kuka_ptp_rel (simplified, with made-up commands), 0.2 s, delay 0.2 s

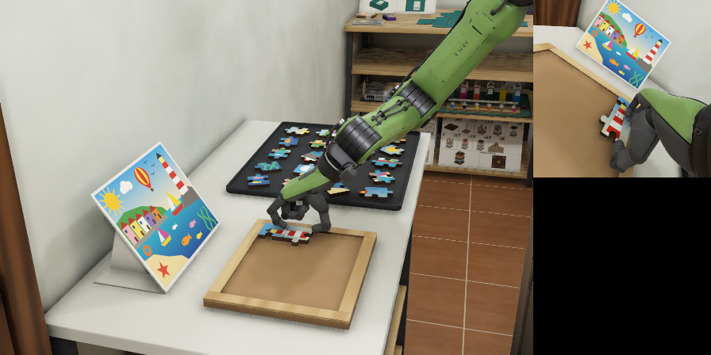R joints -3 36 103 -88 77, 424 -445 21, 3 0 -100, 33 -95 1, 30, tips 16 16 107, 16 79 108, 6 43 73, -10 40 64. Torso joints 754. Base. Camera 1338 164 623, -73 -55 -40, -59 81 -3

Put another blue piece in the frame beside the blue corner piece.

PTP_REL {A1 0.09, A2 -0.07, A3 0.07, A4 -0.08, A5 -0.05}
GRIP(30.2)
SET_middle({middle_x 0.0, middle_y 0.1, middle_z 1.2})
SET_torso({t1 16.8})
